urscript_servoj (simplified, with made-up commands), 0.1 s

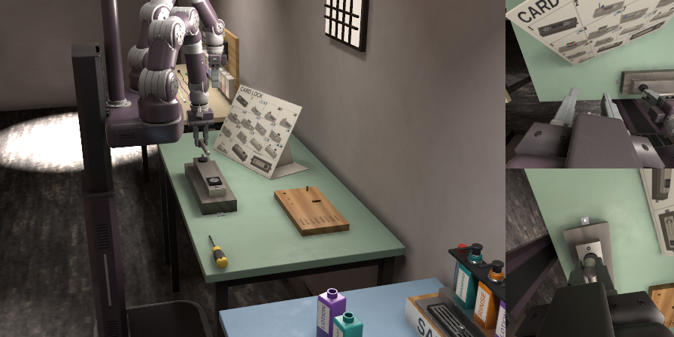R joints -60 30 40 91 -1 18 -29, 241 128 147, 1 1 -100, 100 0 1, 24. L joints 30 21 1 123 0 35 -43, 347 354 313, 0 0 -100, -22 -97 1, 46. Torso joints 854. Base. Camera -131 -2069 938, 23 90 -38, 97 -25 0
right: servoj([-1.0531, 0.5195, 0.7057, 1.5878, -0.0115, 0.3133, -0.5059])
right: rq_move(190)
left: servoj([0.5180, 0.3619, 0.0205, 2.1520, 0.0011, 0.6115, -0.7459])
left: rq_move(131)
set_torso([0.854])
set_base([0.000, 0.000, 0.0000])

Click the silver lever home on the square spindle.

right: servoj([-1.0482, 0.5162, 0.7149, 1.5969, -0.0141, 0.2997, -0.5082])
right: rq_move(255)
